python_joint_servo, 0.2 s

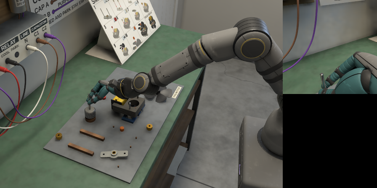R joints -8 37 -2 95 52 -16 22, 682 51 950, 63 45 -63, 57 -82 0, 0, tips 12 31 104, 14 45 105, 5 37 57. Torso joints 531. Base. Camera 339 749 1608, 18 -75 -63, -96 -26 3
arm.servo_j([-0.140, 0.642, -0.036, 1.657, 0.906, -0.282, 0.391])
arm.gripper.move(0.000)
arm.move_thumb(0.012, 0.031, 0.104)
arm.move_index(0.014, 0.045, 0.105)
arm.move_middle(0.005, 0.037, 0.057)
torso.move(0.531)
base.move(0.000, 0.000, 0.000)

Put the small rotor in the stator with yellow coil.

arm.servo_j([-0.189, 0.570, -0.103, 1.687, 1.007, -0.236, 0.311])
arm.move_thumb(0.014, 0.038, 0.102)
arm.move_index(0.015, 0.038, 0.103)
arm.move_middle(0.005, 0.037, 0.056)
